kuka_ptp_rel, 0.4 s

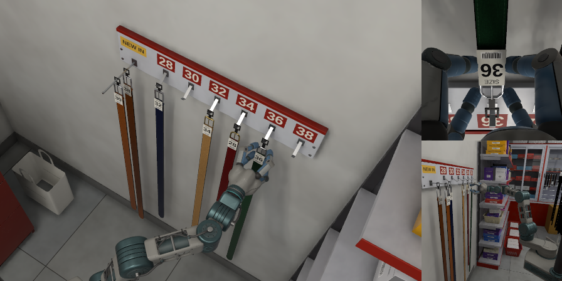R joints -13 26 14 78 -44 -1 -46, 814 131 1256, 87 50 0, -35 61 71, 50, tips 0 -33 155, 33 0 156, 0 35 157, -35 0 156. Torso joints 472. Base. Camera 201 -415 2443, 34 46 -82, 87 -49 9

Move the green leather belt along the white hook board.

PTP_REL {A1 -0.05, A2 0.02, A3 -0.04, A4 0.15, A5 0.03, A6 -0.08, A7 -0.07}
GRIP(51.9)
SET_thumb({thumb_x 0.0, thumb_y -17.4, thumb_z 5.4})
SET_index({index_x 28.3, index_y -1.0, index_z 12.1})
SET_middle({middle_x 3.0, middle_y 34.4, middle_z 16.0})
SET_ring({ring_x -33.4, ring_y -1.0, ring_z 15.9})
